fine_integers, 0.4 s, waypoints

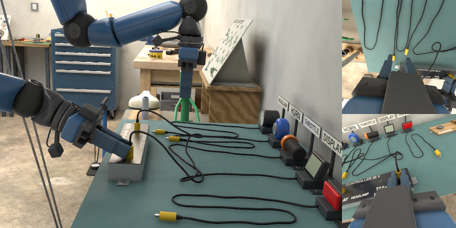R 372 -162 921, 90 -11 -42, -12 -99 0, 13. L 508 117 991, -3 0 -100, -9 -100 0, 36. Base. Camera 455 -947 1201, 1 97 -25, 100 0 4
37219,-16179,92062,25919,-1529,16550,1307,50818,11747,99094,31366,-1448,-527,3605,0,0,0

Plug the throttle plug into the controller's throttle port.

37235,-16182,92235,25922,-1538,16556,7,50842,11727,99147,31368,-1449,-525,3605,5,4,0
